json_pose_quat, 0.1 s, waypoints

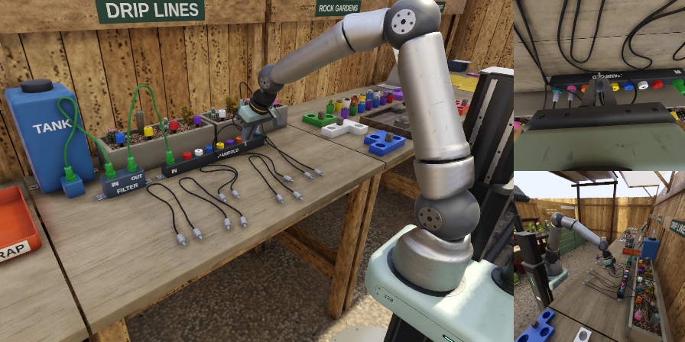R 87 -592 98, 2 -45 -89, 100 4 1, 12. Camera 695 148 495, -58 -66 -48, -75 66 2
{"arm": {"position": [0.087, -0.592, 0.098], "rotation": [0.170, 0.676, 0.700, -0.158], "gripper": 0.012}}

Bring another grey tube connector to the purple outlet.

{"arm": {"position": [0.086, -0.651, 0.097], "rotation": [0.279, 0.637, 0.667, -0.265], "gripper": 0.000}}
